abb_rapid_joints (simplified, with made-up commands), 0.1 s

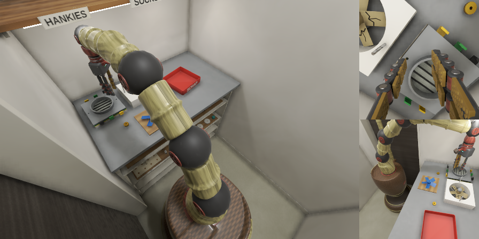R joints -2 31 13 57 0 78 -40, 753 23 955, 0 0 -100, -67 74 0, 42. Torso joints 29. Base. Camera 35 144 1512, 45 -39 -80, -65 -76 0
MoveAbsJ [-1.7,31.3,13.2,57.4,0.1,77.5,-40.3], v10, fine, tool0;
g_MoveTo 42.0;
Set_torso [29.4];
Set_base [0.0,0.0,0.0];

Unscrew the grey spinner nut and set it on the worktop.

MoveAbsJ [1.5,33.6,11.7,54.5,0.0,79.8,-19.6], v300, fine, tool0;
Set_base [-0.2,0.0,0.0];
